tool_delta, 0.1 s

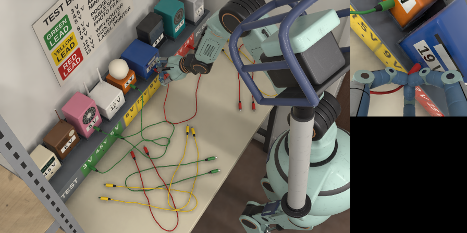R -155 1431 1103, -65 68 34, 25 -24 94, 2, tips 0 -9 133, 6 3 131, -9 7 133. Base. Camera 1541, -6 84 53, 100 7 0

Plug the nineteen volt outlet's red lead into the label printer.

R504502504500500500498t500505497i496498498m505496496 B500500500
